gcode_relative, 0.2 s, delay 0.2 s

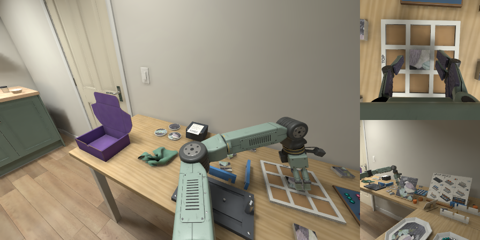R 790 -226 57, 7 -41 -91, -99 -15 -1, 76. Base. Camera 237 42 528, 78 41 -47, 46 -89 0

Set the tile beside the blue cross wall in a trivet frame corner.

G91 G1 X-6.0 Y26.3 Z22.9 A-0.4 B-8.5 C9.8 S76.1
